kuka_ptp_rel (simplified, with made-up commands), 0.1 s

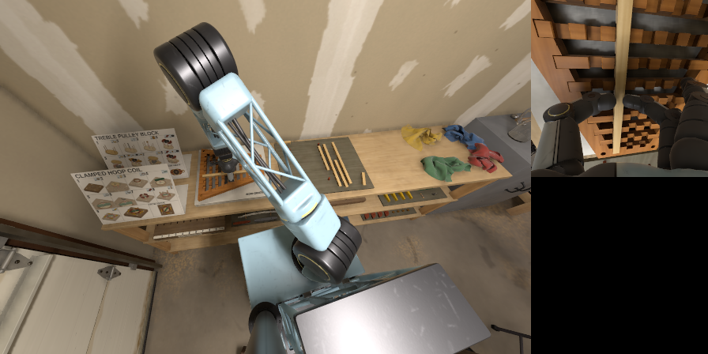R joints -34 45 -14 117 25 12 9, 626 213 62, 16 -2 -99, 98 -14 16, 9, tips 0 -17 157, 30 106 170, 0 15 160, -30 106 170. Torso joints 652. Base. Head -16 57. Camera 7 184 930, 52 -15 -84, -27 -96 0

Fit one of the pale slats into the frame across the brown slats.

PTP_REL {A1 0.05, A2 -0.21, A3 -0.04, A4 -0.06, A5 -0.06, A6 0.47, A7 -0.02}
GRIP(0.0)
